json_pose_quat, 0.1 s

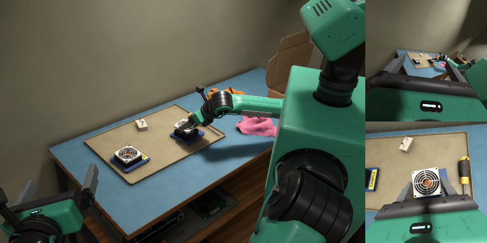R 489 -428 74, 65 -21 -73, -31 -95 0, 74. L 499 350 415, 35 -93 -7, -88 -35 33, 110. Base. Camera 163 742 853, 24 -81 -53, -95 -32 5
{"right": {"position": [0.489, -0.428, 0.074], "rotation": [0.056, 0.919, -0.147, 0.362], "gripper": 0.074}, "left": {"position": [0.499, 0.350, 0.415], "rotation": [0.478, 0.663, -0.309, 0.487], "gripper": 0.110}, "base": [0.000, 0.000, 0.000]}

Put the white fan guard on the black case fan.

{"right": {"position": [0.489, -0.429, 0.071], "rotation": [0.057, 0.919, -0.146, 0.361], "gripper": 0.068}, "left": {"rotation": [0.477, 0.662, -0.310, 0.487]}}
